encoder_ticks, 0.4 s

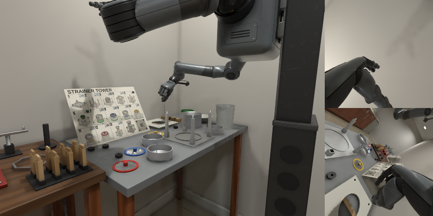R joints 26 38 -16 82 87 -74 -92, 610 -213 180, 34 20 -92, -15 98 15, 16, tips 17 24 123, 25 69 125, 6 44 75, -13 40 67. L joints 39 58 -28 123 -5 -59 -20, 653 231 631, 81 59 4, -59 81 -7, 96, tips 17 13 122, 29 -106 123, 6 -107 125, -18 -107 121. Torso joints 792. Base. Camera -131 775 312, 60 -79 -15, -80 -60 0
2346,2481,1864,2983,3041,1203,999,16,17,24,123,25,69,125,6,44,75,-13,40,67,2495,2703,1724,3442,1993,1379,1816,96,17,13,122,29,-106,123,6,-107,125,-18,-107,121,792,0,0,2048

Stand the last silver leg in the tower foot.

2366,2483,1911,2885,2999,1307,1027,16,17,24,123,26,69,125,6,44,74,-13,40,66,2496,2703,1724,3441,1993,1380,1816,96,17,13,122,29,-106,123,6,-107,125,-18,-107,121,792,0,0,2048
